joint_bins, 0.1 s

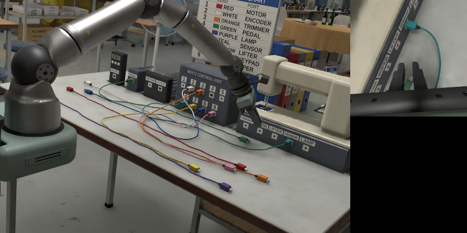R joints 6 56 -25 74 10 22 42, 726 -310 890, 40 -41 -82, -87 -46 -19, 14. Torso joints 514. Base. Camera -615 -978 1364, 75 58 -32, 64 -76 14

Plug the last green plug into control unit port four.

119 132 118 125 131 136 146 32 128 128 128 128
